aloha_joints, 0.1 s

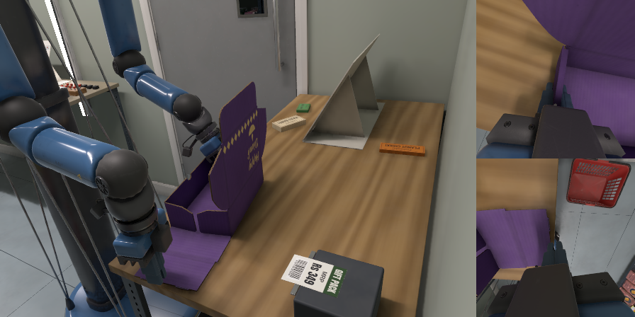R joints 13 6 84 2 -91 -21, 459 -296 40, -1 4 -100, 14 -99 -4, 4. L joints -26 -11 93 -20 -52 37, 456 102 30, 58 2 -81, 4 -100 0, 14. Torso joints 813. Base. Camera 828 -642 513, -40 79 -47, 91 40 -10
[-0.450, -0.199, 1.628, -0.358, -0.899, 0.639, 0.15, 0.229, 0.104, 1.469, 0.037, -1.593, -0.365, 0.05, 0.813, 0.000, 0.000, 0.000]

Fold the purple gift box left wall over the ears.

[-0.450, -0.201, 1.620, -0.370, -0.883, 0.653, 0.12, 0.242, 0.104, 1.434, 0.034, -1.545, -0.280, 0.00, 0.812, 0.000, 0.000, 0.000]
